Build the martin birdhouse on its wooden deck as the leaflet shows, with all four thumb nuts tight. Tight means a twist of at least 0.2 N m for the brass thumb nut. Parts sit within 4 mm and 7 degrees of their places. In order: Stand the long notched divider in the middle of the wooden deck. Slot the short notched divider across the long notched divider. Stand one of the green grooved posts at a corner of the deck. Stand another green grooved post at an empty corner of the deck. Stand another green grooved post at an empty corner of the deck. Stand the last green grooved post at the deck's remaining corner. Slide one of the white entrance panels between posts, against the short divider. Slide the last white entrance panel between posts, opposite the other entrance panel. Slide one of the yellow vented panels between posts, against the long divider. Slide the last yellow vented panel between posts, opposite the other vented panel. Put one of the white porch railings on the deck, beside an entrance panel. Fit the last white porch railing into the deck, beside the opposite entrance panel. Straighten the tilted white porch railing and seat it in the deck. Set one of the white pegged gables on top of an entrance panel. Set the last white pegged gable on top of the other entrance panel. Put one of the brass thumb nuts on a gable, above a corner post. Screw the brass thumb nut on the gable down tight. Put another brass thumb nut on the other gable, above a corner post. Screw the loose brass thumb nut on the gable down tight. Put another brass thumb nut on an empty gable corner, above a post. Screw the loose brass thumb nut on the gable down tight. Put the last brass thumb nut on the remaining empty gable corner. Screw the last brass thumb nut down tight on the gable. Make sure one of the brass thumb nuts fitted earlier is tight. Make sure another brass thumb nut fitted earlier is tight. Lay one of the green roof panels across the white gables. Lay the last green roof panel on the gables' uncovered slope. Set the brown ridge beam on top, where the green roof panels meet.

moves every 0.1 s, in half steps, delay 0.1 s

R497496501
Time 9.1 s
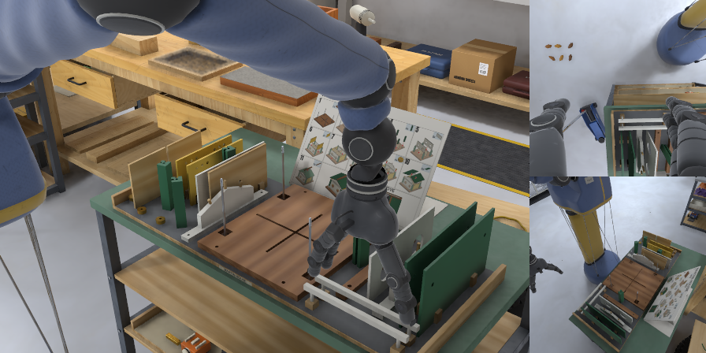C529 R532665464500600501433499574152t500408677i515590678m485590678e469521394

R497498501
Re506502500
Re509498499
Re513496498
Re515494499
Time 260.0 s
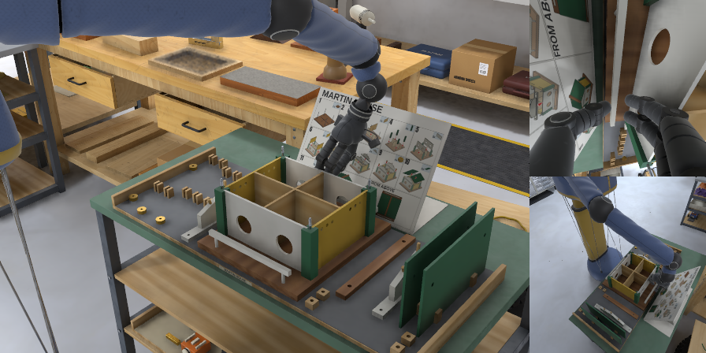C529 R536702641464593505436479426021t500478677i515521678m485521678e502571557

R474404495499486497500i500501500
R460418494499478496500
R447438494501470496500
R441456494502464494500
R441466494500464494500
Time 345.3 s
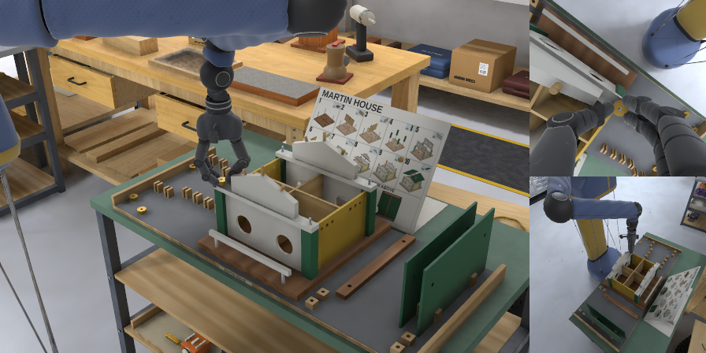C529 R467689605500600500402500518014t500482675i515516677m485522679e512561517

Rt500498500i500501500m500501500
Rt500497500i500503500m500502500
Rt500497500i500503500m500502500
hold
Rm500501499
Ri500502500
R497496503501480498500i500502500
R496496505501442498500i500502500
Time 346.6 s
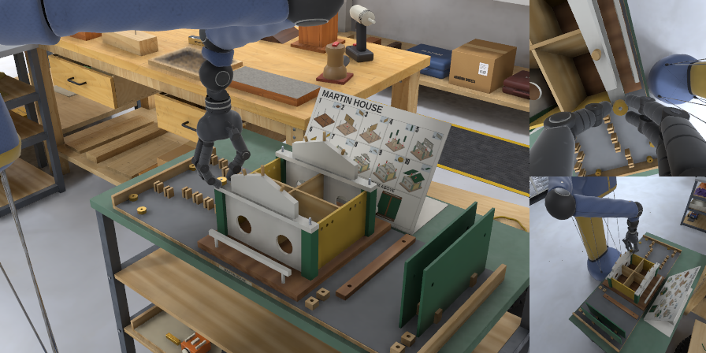C529 R467689607500600499426500432021t500479675i515521677m485524678e512556521

R493498502500406500500i500498500
R492498504500406500500t500500501i500500501m500498500
R496498501500432500500t500502501i500502501m500496500e499490504
R497496501500468500500t500503501
R498496499500520500500m500496500
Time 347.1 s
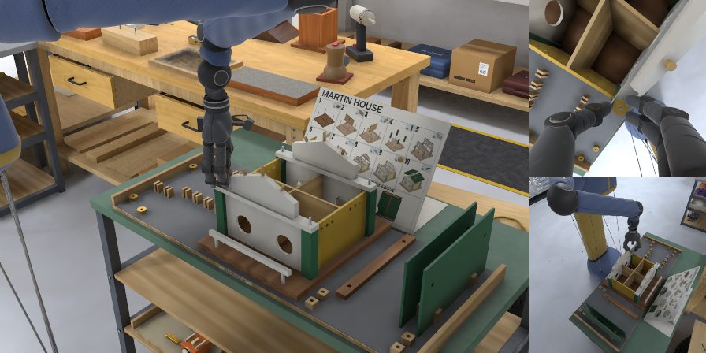C529 R466689607501600499486499401019t500480676i515522678m485522678e511552524

R501496498501570498500t500501500i500498500m500499500e503514486
R501498498501592498500t500504498i500494499m500496499
R499498497500596500500t500510495i500490497m500493497
R499500497500598500500t500513494i500489496m500489496
R499498497500598500500i500492497
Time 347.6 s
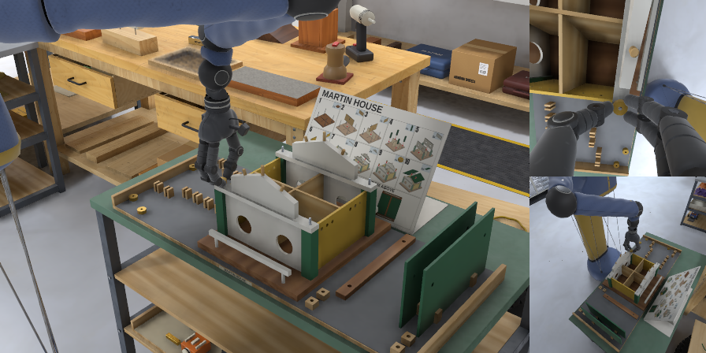C529 R467689607500600499424500435014t500482675i515518677m485520677e512557520

R497498497500596500500t500512496i500492497m500490497
R496498499500596500500i500495498m500488496e502506488
R494498498500590500500i500496499
R496498501500556500500m500486495
hold
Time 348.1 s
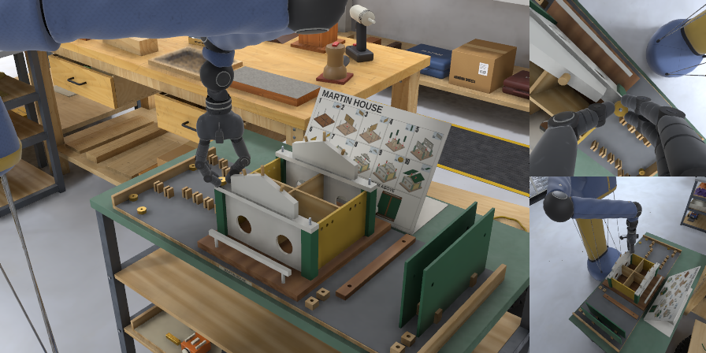C529 R467689605500600500401500515010t500484675i515513676m485522678e512560517

Ri500500501m500485495
hold
Rt500508497m500488496
Rt500503499i500500499m500496499
Rt500499500i500501500m500501500
Rt500498500i500502500m500502500
Rt500497500i500504500m500503500
hold
Rt500498500i500504501m500502500
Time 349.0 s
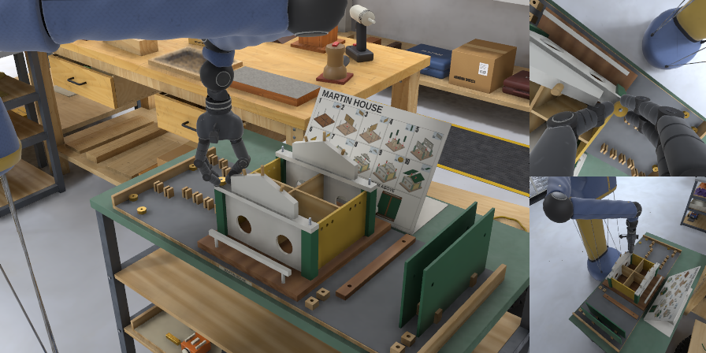C529 R467689605500600499402500518015t500482675i515513675m485525678e512561517

Rt500498500i500505501m500500499
R496496505501494498500i500505502m500498500
R497496508501460498500m500497500
R497498508500424500500i500504502
R498498506500408500500i500502501e500486506
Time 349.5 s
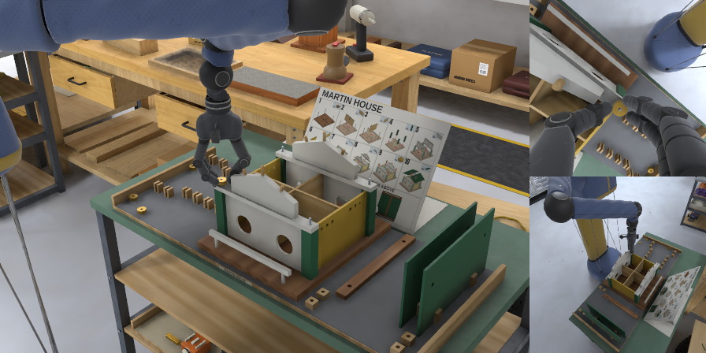C529 R467689606500600499400500497019t500479675i515518676m485524678e512560519

R496498505500404500500t500501500
R494498504500404500500
R497496503502406501500i500498499e499480508
R495496502500406500500i500497499
R492498504500404500500t500498501i500501501m500499500
